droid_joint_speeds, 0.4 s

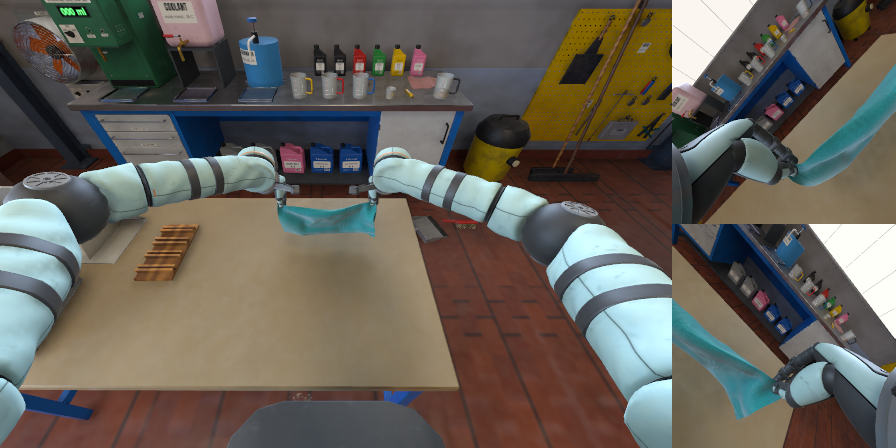R joints 72 33 -68 71 66 -74 80, 626 -103 1026, 1 -1 -100, 100 0 1, 0, tips 14 39 102, 18 48 105, 3 41 102. L joints 80 42 -86 74 74 -60 79, 627 154 1024, 0 0 -100, -100 0 0, 0, tips 11 -33 104, 18 -42 105, 4 -41 105. Torso joints 372. Base. Head 0 45. Camera 89 1 1504, 69 0 -73, 0 -100 0

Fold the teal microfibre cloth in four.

[-0.34, 0.26, -0.18, 0.89, -0.41, -0.25, 0.75, 1.00, 0.000, 0.000, 0.000, 0.000, 0.000, 0.000, 0.000, 0.000, 0.000, -0.29, 0.28, -0.10, 0.90, -0.68, -0.25, 0.90, 1.00, 0.000, 0.000, 0.000, 0.000, 0.000, 0.000, 0.000, 0.000, 0.000, -0.001, 0.000, 0.000, 0.000, 0.00, 0.00]
